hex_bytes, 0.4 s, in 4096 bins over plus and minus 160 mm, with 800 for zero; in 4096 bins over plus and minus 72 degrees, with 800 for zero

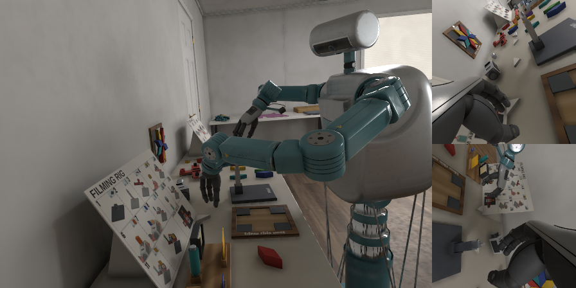R 100 213 1161, -25 92 31, -78 -1 -63, 40, tips 15 19 124, 24 74 126, 7 74 125. L -42 356 863, 1 100 0, 44 -1 -90, 35, tips 15 -22 125, 24 -72 125, 6 -72 125. Base. Camera 454, -2 19 98, 100 8 0

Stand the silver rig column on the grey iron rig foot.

52669C74587A9159739558008008008008008008008008007F54B29488017FD958A34800800800800800800800800800800800800
